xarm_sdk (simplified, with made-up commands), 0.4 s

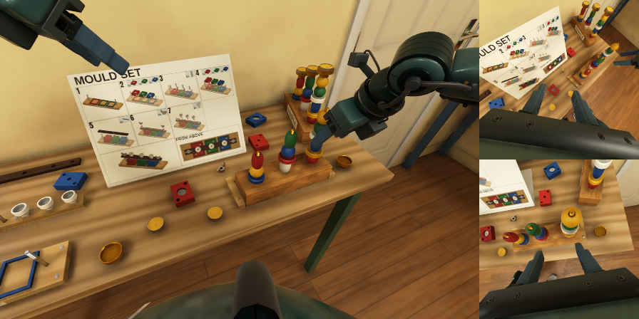R 500 -171 199, 40 20 -89, 48 -88 1, 61. L 428 214 379, 50 -30 -81, -50 -86 1, 51. Base. Camera 111 4 500, 71 4 -70, 5 -100 0
right.set_servo_cartesian([500.3, -170.6, 198.7, 179.2, -26.7, 29.0])
right.set_gripper_position(473)
left.set_servo_cartesian([428.2, 213.9, 379.1, 179.4, -35.6, -29.8])
left.set_gripper_position(392)
base.move(0.0, 0.0, 0.0)

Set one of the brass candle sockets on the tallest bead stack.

right.set_servo_cartesian([539.6, -244.9, 144.6, 179.6, -16.9, 28.9])
left.set_servo_cartesian([428.4, 213.7, 378.8, 179.4, -35.6, -29.8])
base.move(0.0, 0.1, 0.0)
